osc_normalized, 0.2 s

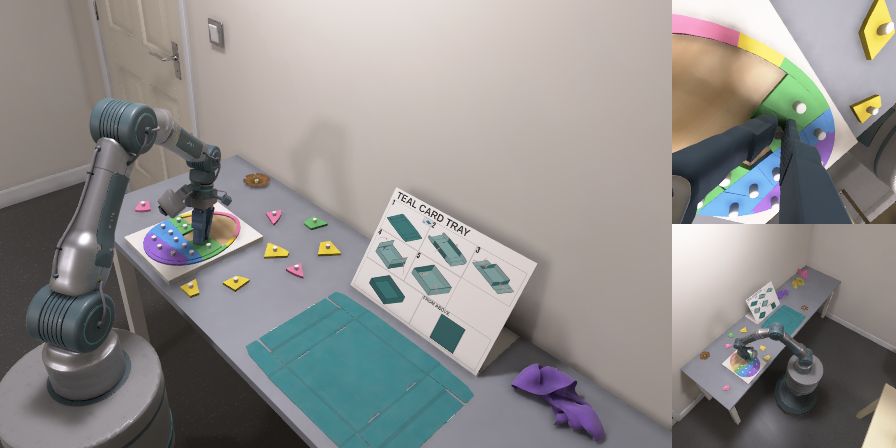R 530 52 792, -29 -4 -96, -95 -14 30, 10. Base. Camera -512 -773 1768, 76 29 -57, 39 -92 5

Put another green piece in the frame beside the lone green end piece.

[0.000, 0.000, 0.000, 0.000, 0.000, 0.000, 0.44, 0.000, 0.000, 0.000]
